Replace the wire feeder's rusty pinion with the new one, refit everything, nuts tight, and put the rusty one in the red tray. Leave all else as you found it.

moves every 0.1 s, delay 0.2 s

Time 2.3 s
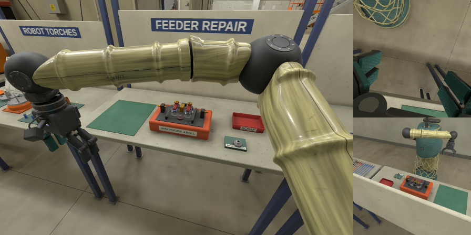C535 R426586329500600500406500533112e547524330 E520534

hold
B503500504
B510500516
B519501532
R499501501 B528501547
B536502557
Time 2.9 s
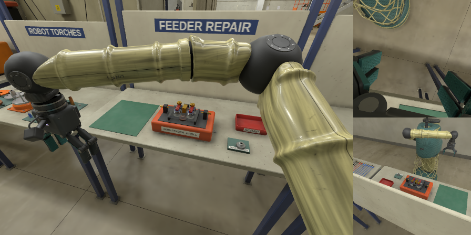C535 R426586329500600500406500533112e548524329 E520534

B541502565
R499501501 B544503569
B544503571
B542503566
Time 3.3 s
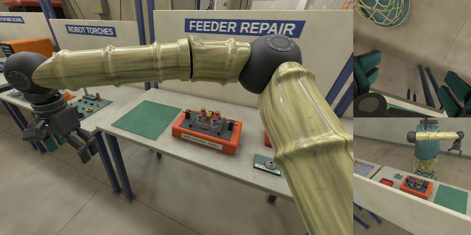C535 R426586329500600500406500533112e548524327 E520534

R500499499 B537502558
B530501546
B522501533
B512500519
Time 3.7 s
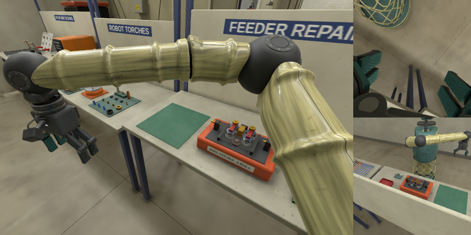C535 R426586329500600500406500533112e548524327 E520534

R501500499
R502499499
hold
hold
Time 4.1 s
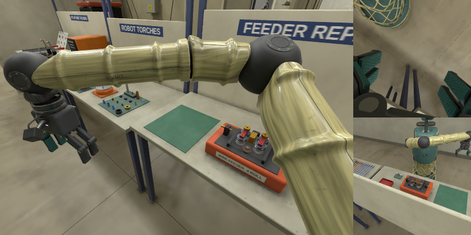C535 R426586329500600500406500533112e546524330 E520534

hold
hold
hold
hold
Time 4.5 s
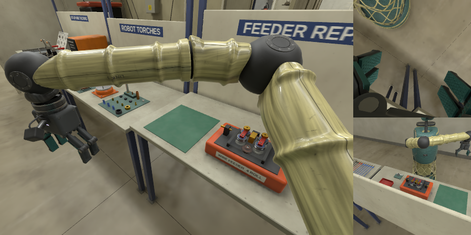C535 R426586329500600500406500533112e547524330 E520534

E497501
E479508
E450518
E421528
E407533
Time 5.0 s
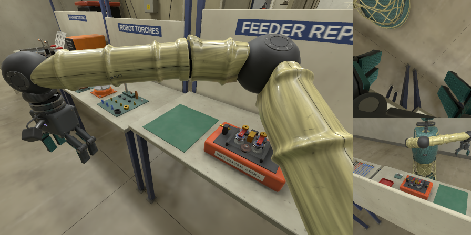C535 R424586327500600500405500531112e545524331 E518535

E415531
E443521
hold
hold
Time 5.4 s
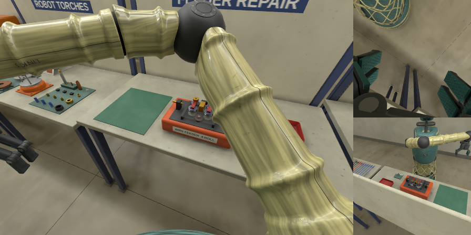C542 R394583296500600500400500496112e506521341 E498542

hold
hold
hold
hold
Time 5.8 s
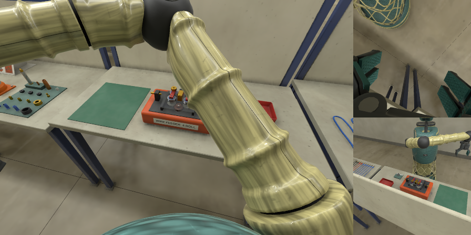C545 R388582285500600500401500486112e495521341 E493544

R506500506500501500460
R513500513500501500460
R524501524500502500460
R532502533500503500460
R537501538500504500460
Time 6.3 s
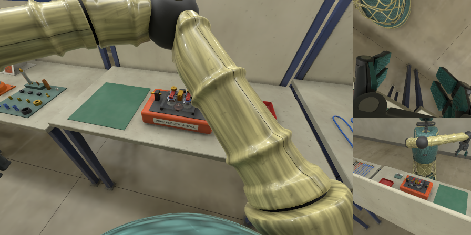C545 R392582289500600500401500487075e498521343 E493544

R538501539500504499470
R538502539500504499500
R537502539500503499500
R538501539500503500500
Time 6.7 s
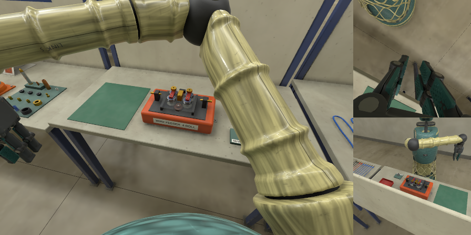C545 R407583305500600500400500493026e516522352 E493544

R538501539500504500500
R538502539500504499500
R538502538500504499500
R537502539500504499500
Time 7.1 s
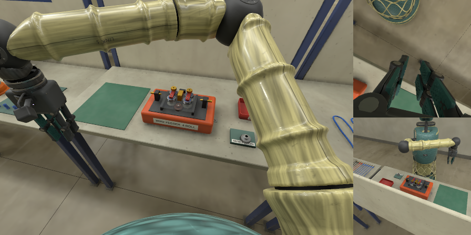C545 R424584323499600500400499498026e537525358 E493544

R538501539501504499500
R538501539501504499500
R538501539500504500500
R538502539500503500500
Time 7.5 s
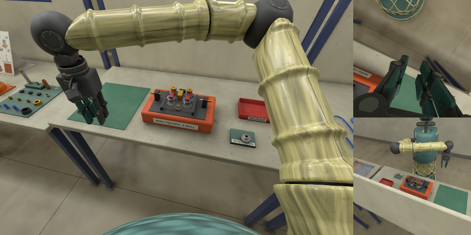C545 R440584339500600500400500504026e556527361 E493544

R538502539500503499500
R537502538500504499500e537511498
R537502539501504500500e537510496
R538502539501504500500e535510495
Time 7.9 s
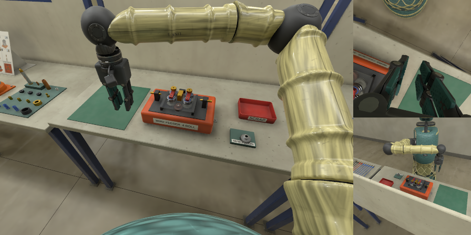C545 R457585357500600499400500509026e575531361 E493544

R538501538500504499500
R537501538500504499500
R537502539501504499500
R538502539501504500500
